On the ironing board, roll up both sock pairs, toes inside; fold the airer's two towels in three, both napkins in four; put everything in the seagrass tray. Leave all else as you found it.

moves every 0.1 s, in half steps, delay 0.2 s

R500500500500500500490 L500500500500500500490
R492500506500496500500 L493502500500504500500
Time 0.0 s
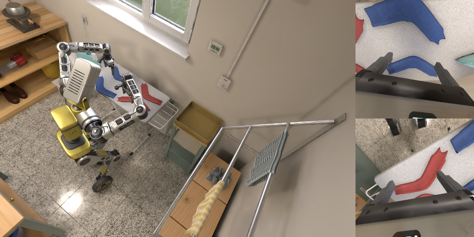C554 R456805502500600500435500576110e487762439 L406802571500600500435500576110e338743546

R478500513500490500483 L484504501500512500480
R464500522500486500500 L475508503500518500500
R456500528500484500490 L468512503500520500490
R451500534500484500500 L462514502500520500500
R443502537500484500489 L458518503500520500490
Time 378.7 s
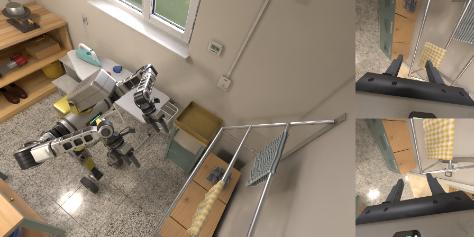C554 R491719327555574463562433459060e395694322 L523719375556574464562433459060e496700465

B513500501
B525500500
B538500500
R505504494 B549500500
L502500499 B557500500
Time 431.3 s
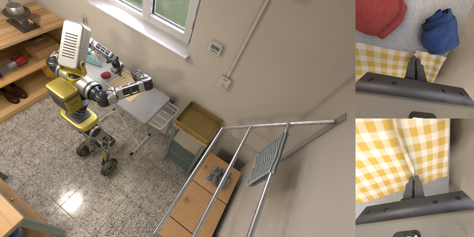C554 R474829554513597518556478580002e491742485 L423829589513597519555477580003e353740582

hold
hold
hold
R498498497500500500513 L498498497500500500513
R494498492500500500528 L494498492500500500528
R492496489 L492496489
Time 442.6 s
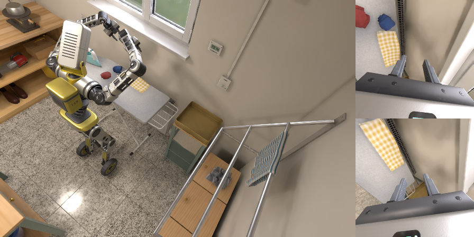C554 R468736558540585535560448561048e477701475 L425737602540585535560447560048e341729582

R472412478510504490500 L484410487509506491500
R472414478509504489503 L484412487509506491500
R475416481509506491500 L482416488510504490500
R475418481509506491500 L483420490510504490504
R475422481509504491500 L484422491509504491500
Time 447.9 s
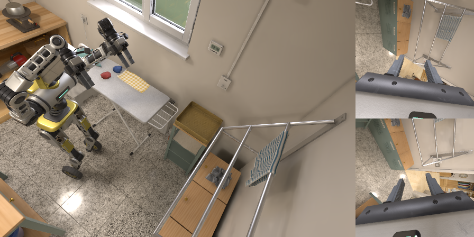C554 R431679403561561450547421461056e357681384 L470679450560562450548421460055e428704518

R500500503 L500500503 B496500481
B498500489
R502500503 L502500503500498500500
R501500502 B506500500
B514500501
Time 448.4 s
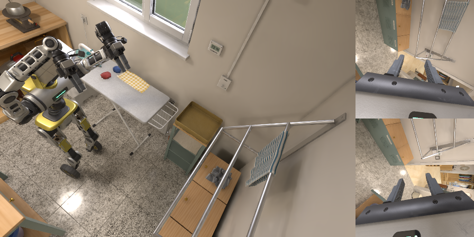C554 R424679397557561445544421457056e348681384 L467679441556562445544421457055e431704511

L503502498 B523500500
B531500500
B539500500
B546500500
B552500500
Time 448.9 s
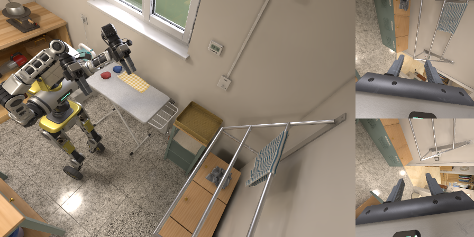C554 R434679393557561445544421457056e356681381 L477679437557562446545421457055e439704508

B558500500
B563500501
B566500501
B569500500
B571500500
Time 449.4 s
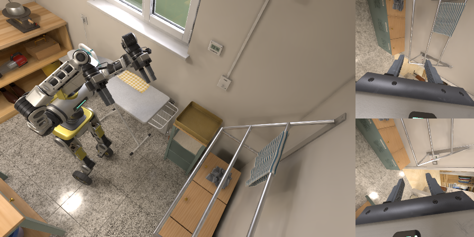C554 R462679381557561445544421457056e382681369 L504679425557562446545421457055e465704496

B572500500
B572500501
B570500500
B568500500
B564500500
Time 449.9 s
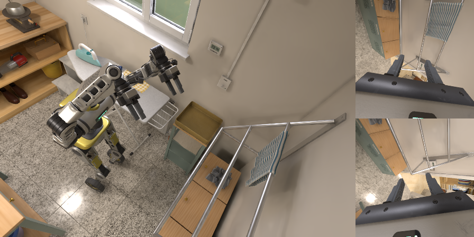C554 R497679365557562445545421457056e417681354 L539679410557562446545421457055e499704481

B559500501
B554500501
B548500500
B541500500
B533500500
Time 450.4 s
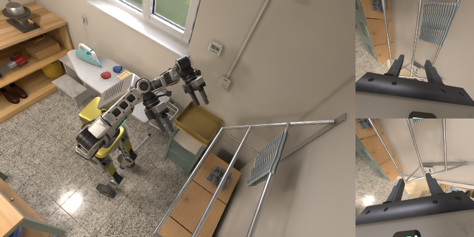C554 R526679353557562445545421458056e447681341 L569679397557562446545421457055e529704468

B525500500
B517500500
B508500500
B507500501
B516501504
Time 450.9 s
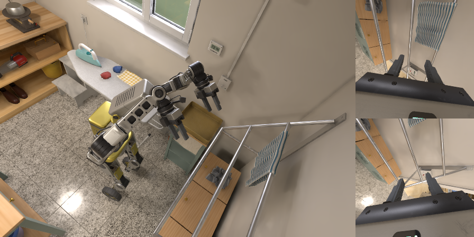C554 R540679347557562445545421458056e462681334 L582679391557562446545422457055e545704461

B531501508
B545501512
B555500514
B560500515
B561501515
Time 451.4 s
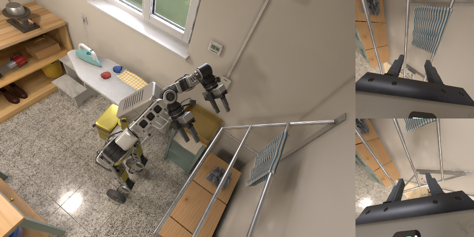C554 R554679344558561447546421459056e475681330 L595679389559562448546421459055e554704459

B558501514
B550501513
B538500510
B525500507
hold
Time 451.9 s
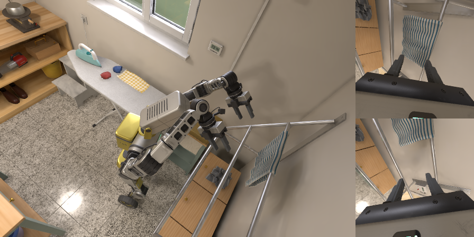C554 R586679337561562450548421461056e507681319 L625679385561562451548422461055e580704452

B501500500
B499500500
B502500501
B504500501
B505500501
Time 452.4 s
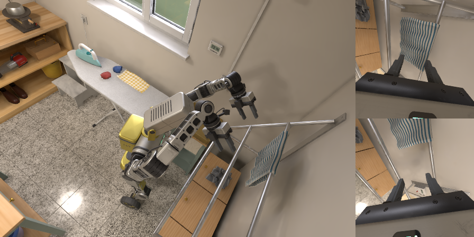C554 R589678337562561451548421462056e514681317 L627678385562562451548421462055e585704451

B506500501
B506500501
B507500502
B508500502
B508500502
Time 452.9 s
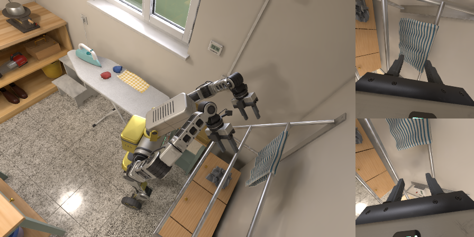C554 R592679337562562451548421462056e517681317 L630679384562562451549421462055e587704451

B508500502
B509500502
B510500503
B511500503
B511500503
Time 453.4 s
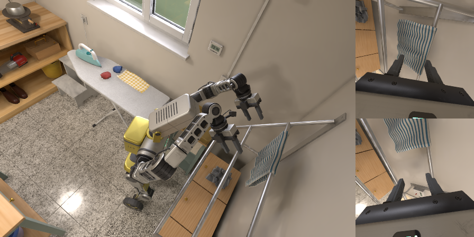C554 R597679336562561451548421462056e522681315 L635679384562562452549421462055e591704450

B511500502
B511500502
B511500503
B511500503
B511500503
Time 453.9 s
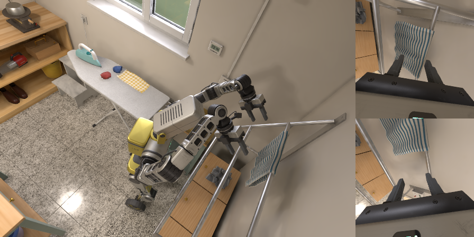C554 R603679335562562452549421463056e528681314 L640679384563562453549421463055e596704449

B510500503
B510500503
B510500502
B510500502
B509500502
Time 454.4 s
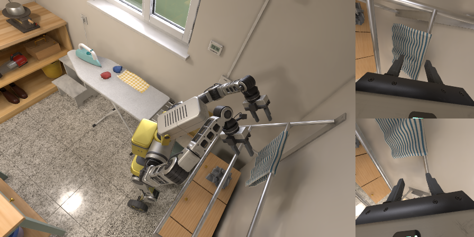C554 R609679334563561453549421463056e534681312 L646679383563562453550421463055e601704448

B509500503
B508500502
B507500502
B506500502
B506500502
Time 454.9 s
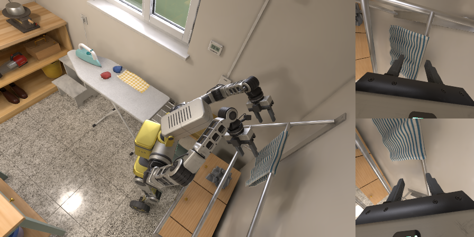C554 R614679334563562453550421464056e539681311 L650679383564562454550421464055e605704448

B505500501
B504500501
B503500501
hold
B501500500
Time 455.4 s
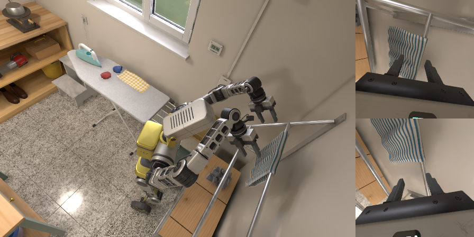C554 R617679333564562453550421464056e542681310 L653679383564562454550421464055e607704447

hold
hold
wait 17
R506502498 L506502498
R515502497500498500500 L514504495500498500500
R525506494 L523506494
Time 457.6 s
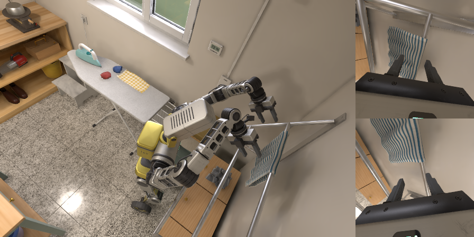C554 R617679333564562453550421464056e543681310 L653679383564562454550421464055e608704447

R531508493500498500500 L528508491
R538510491 L534510489500498500500
R541512489500498500500 L537514486
R544516486500498500500 L540516484
R547516484 L542518483500498500500
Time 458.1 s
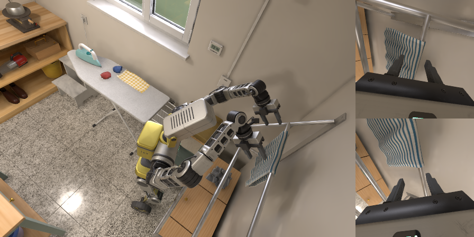C554 R625681332564562455550421465056e547682310 L660681381564562455551422465055e609705445

R547520484500498500500 L542520483
R546522482500498500496 L541524481499498498497
R543524482500498500500 L539524480
R542526480 L538524481500500500496
R538524481499498498497 L535526480500500500500
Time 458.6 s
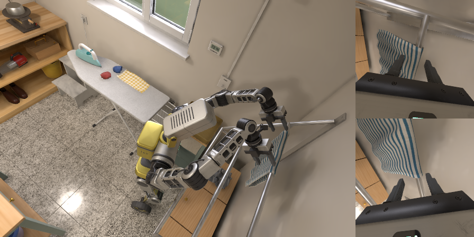C554 R637686327565562456551421465052e553685310 L671686376565562456551421466052e611707440

R535524480 L531524481500500500496
R529522482500500500496 L527520483
R524520486 L522518487500500500496
R519516489500500500497 L516514489
R513512491 L511512492
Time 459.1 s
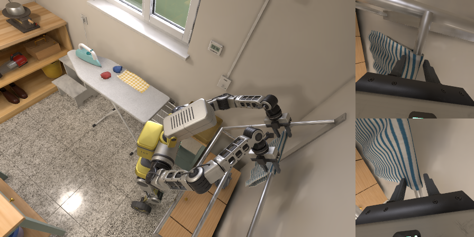C554 R647692322565562456551421466045e558689307 L680692371565562456551422465041e613710436

hold
R502502499 L502502499
hold
hold
hold
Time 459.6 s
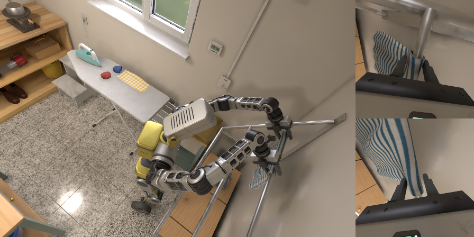C554 R649694321565561456551421466042e560690306 L682694370565562456551421465042e614711434

hold
hold
hold
hold
hold
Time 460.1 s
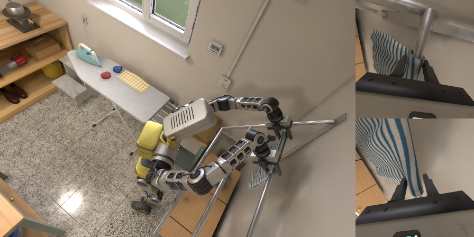C554 R649694321565561456551421466042e560690306 L682694370565562456551421465042e614711434

hold
hold
hold
hold
hold
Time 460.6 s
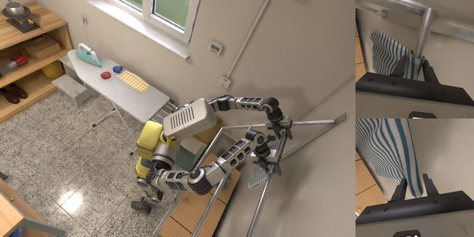C554 R649694321565561456551421466042e560690306 L682694370565562456551421465042e614711434

hold
hold
hold
hold
hold
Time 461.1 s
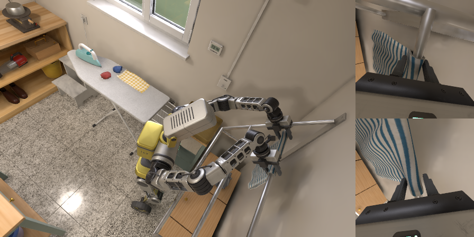C554 R649694321565561456551421466042e560690306 L682694370565562456551421465042e614711434

hold
hold
hold
hold
hold
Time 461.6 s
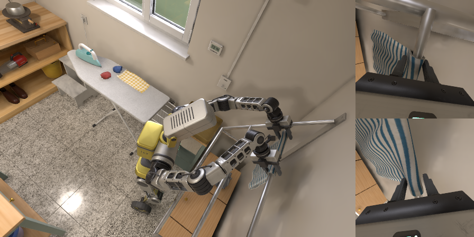C554 R649694321565561456551421466042e560690306 L682694370565562456551421465042e614711434

hold
R500500500500500500496 L500500500500500500496
hold
R500500500500500500496 L500500500500500500496
hold
R500500500500500500496 L500500500500500500496
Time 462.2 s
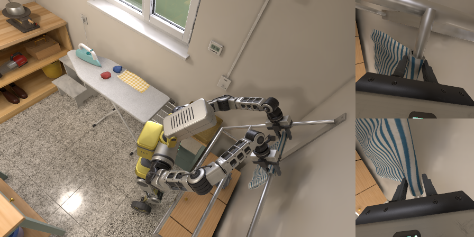C554 R649694321565561456551421466035e560690306 L682694370565562456551421465035e614711434

hold
R500500500500500500496 L500500500500500500496
hold
R500500500500500500496 L500500500500500500496
hold
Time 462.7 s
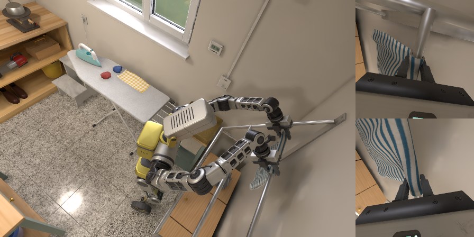C554 R649694321565561456551421466029e560690306 L682694370565562456551421465028e614711434

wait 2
R500500500500500500496 L500502500500500500496
hold
R498500501
R497498502 L498500501
R493496505
R490492507 L495496503
R487488509 L492494506
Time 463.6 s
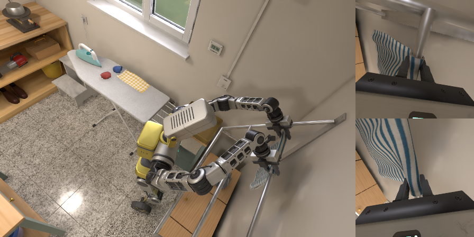C554 R649694321565562456551421466027e560690306 L682694370565562456551421466027e614711434

R485486510 L487490509
R484484511 L484486511
R484486511 L484486511
R485486510 L487488509
R487488509 L487490509
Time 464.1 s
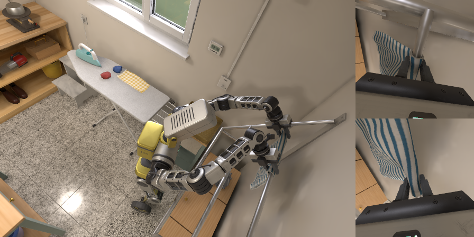C554 R647692322565562456552421466027e559689307 L680693371565562456551421465027e614711435

R490490510 L487490509
R491490509 L489490508
R489490508 L489490508
R490490507 L489490508
R494494502500500500496 L490492507
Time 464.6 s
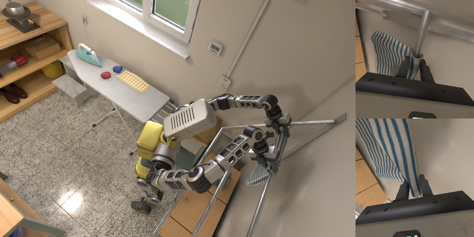C554 R645691324565562456552421466027e558689308 L679692372565562456551421465027e613710436

R498500501500500500496 L495496503
R500500500500500500496 L498500501500500500496
R498498501500500500496 L498498501
R498498501500500500496 L498500501500500500496
R498498501500500500496 L500500500
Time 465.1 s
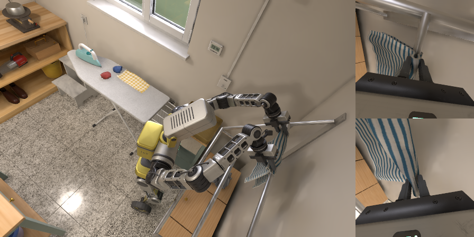C554 R644689325566562456551421466016e557688308 L677690373565561456551421466020e613709437

R498498501500500500496 L500500500501500502496
R498498501500500500497 L498498501
L500500500500500500497
R500500500500500500497
R498500501 L500500500500500500497
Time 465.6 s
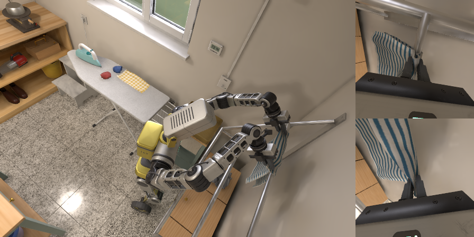C554 R643689325566561456551421466009e557688309 L676689373565562456551421465011e613709437

R498500501 L498500501
L500500500500500500497
R500498500 L501500502
L501500502
R501500502
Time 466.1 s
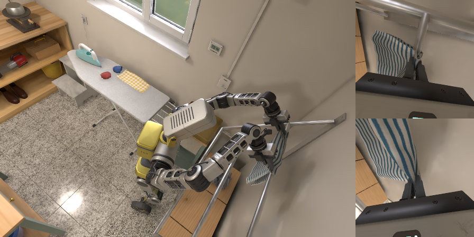C554 R643688325566561456551421466006e557688309 L676689374565561456551421466006e613709437

R500500503 L500500500
hold
R498498501 L500500500
L500500500
L498498501
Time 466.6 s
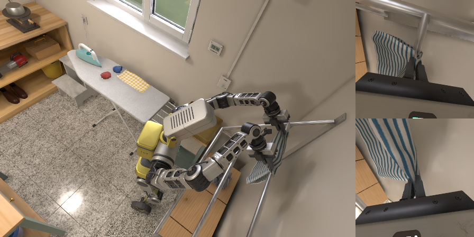C554 R642688326566561456551421466006e557688309 L676689374565561456551421466006e612709437

R498498501
L498498501500500500506
hold
hold
L500500500
hold
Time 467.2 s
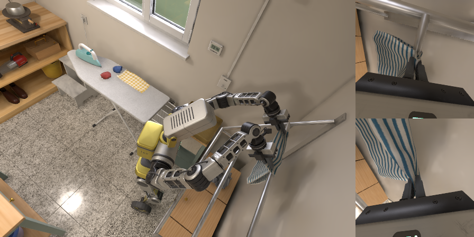C554 R642688326566561456551421466006e557687309 L675688374565562456551421466006e612709438

hold
hold
hold
hold
hold
R498498501500500500497 L498498501500500500504
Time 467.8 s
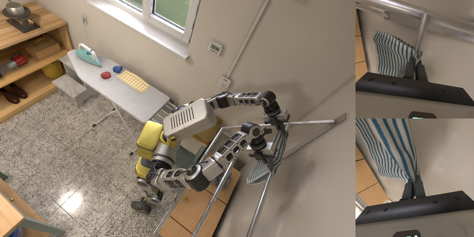C554 R642688326566561456551421466006e557687309 L675688374565561456551421466006e612709438

R497496502500500500504 L497496502
R493494505 L493494505
R490490507 L490492507
R489486508499500498500 L489486508499500498500
R486480508498500497500 L487478509498500497500
R484474509498500497500 L482474510498500497500
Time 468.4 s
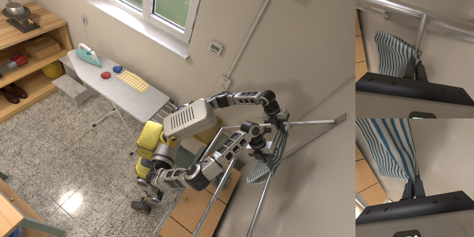C554 R641687326566561456551421466006e556687310 L674687375565561456551421466006e612708438

R479470512498500497500 L479470512498500497500
R474470516497500495500 L473468514497500495500
R468470517497500495500 L468468517
R464472518498500497500 L462470519498500497500
R462472519498500497500 L461470520497500495500
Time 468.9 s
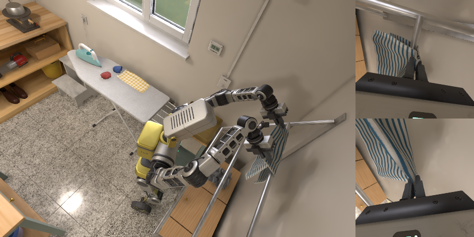C554 R636680329568558455549419468006e553685312 L669680378567558454548419467006e610706440

R462476519497502495500 L461476520
R462478519 L461478520498500497500
R464482515498500497500e473488507 L464480518498500497500
R466484514497500495500 L467484516497500495500
R472488512497500495500 L470488513
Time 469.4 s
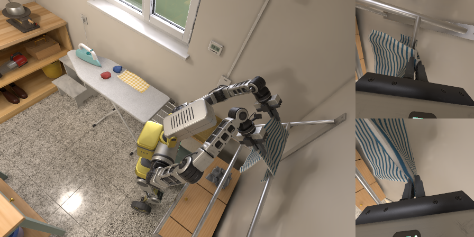C554 R626673334569555453545416469006e547682315 L659673383569555453546416469006e607703446

R478492510498500497500 L476492512498500497500
R489496505 L487496506
hold
hold
hold
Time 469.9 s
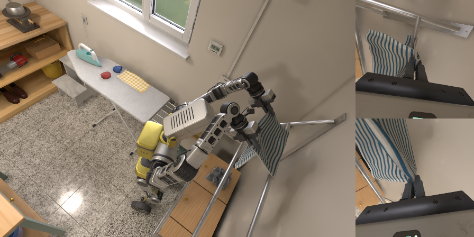C554 R620670337571552452543414471006e543680315 L652670386571552452543414471006e606703450

hold
hold
hold
L502500499499500498500
hold
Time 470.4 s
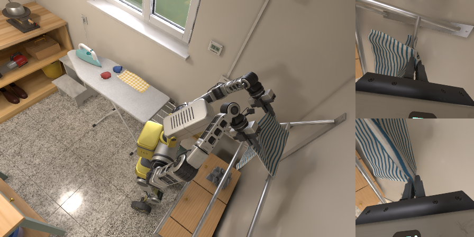C554 R620670337571552452543414471006e543680315 L652670386571552452543415471006e606703450

B499500500
B492500498
B481500495
B468500492
B457500490
